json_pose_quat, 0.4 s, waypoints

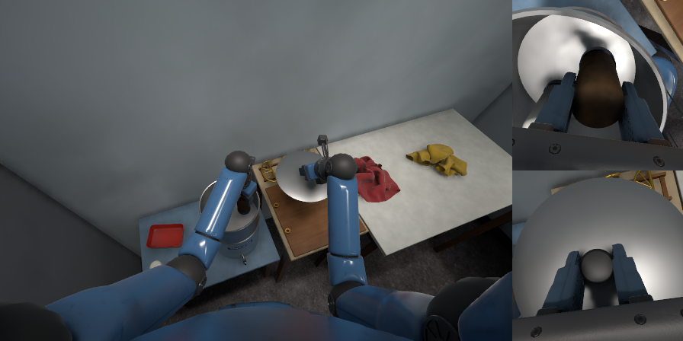R 569 -208 435, 55 15 -82, 27 -96 0, 33. L 510 25 350, 1 -1 -100, -59 -81 0, 47. Base. Camera 103 -4 1120, 57 -3 -82, -5 -100 0
{"right": {"position": [0.569, -0.208, 0.435], "rotation": [0.041, -0.946, -0.129, -0.295], "gripper": 0.033}, "left": {"position": [0.510, 0.025, 0.350], "rotation": [0.001, 0.951, -0.309, 0.008], "gripper": 0.047}, "base": [0.000, 0.000, 0.000]}

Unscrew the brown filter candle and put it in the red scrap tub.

{"right": {"position": [0.569, -0.208, 0.436], "rotation": [0.041, -0.946, -0.129, -0.296], "gripper": 0.022}, "left": {"position": [0.503, 0.040, 0.442], "rotation": [0.001, 0.937, -0.332, 0.111], "gripper": 0.037}}
